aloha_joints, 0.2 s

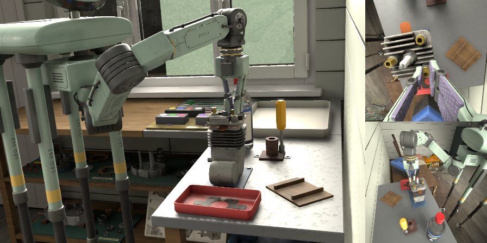R joints 32 118 -69 106 123 -100 160, 583 202 232, 0 0 -100, 98 22 0, 12. Torso joints 614. Base. Camera 1313 -813 536, -65 71 -26, 75 66 -8
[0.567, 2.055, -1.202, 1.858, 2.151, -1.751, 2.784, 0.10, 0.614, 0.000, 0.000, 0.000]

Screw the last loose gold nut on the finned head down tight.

[0.578, 2.073, -1.212, 1.861, 2.158, -1.728, 2.885, 0.07, 0.614, 0.000, 0.000, 0.000]
